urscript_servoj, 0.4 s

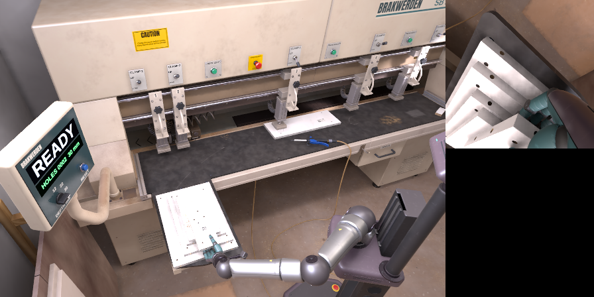R joints -53 84 -60 65 7 46 -89, 686 63 80, 53 -85 4, 2 -3 -100, 21, tips 13 28 124, 23 64 126, 3 64 126, -13 63 122, -27 61 110. Torso joints 782. Base. Camera 493 864 1327, 13 -76 -64, -99 -17 0
servoj([-0.9321, 1.4722, -1.0439, 1.1325, 0.1168, 0.8053, -1.5471])
rq_move(200)
set_thumb([0.013, 0.028, 0.124])
set_index([0.023, 0.064, 0.126])
set_middle([0.003, 0.064, 0.126])
set_ring([-0.013, 0.063, 0.122])
set_little([-0.027, 0.061, 0.110])
set_torso([0.782])
set_base([0.000, 0.000, 0.0000])

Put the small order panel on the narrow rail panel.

servoj([-0.9321, 1.4715, -1.0438, 1.1332, 0.1175, 0.8035, -1.5467])
rq_move(167)
set_thumb([0.015, 0.023, 0.124])
set_index([0.021, 0.071, 0.126])
set_middle([0.004, 0.071, 0.126])
set_ring([-0.013, 0.072, 0.122])
set_little([-0.027, 0.074, 0.109])
set_base([0.000, 0.000, -0.0001])
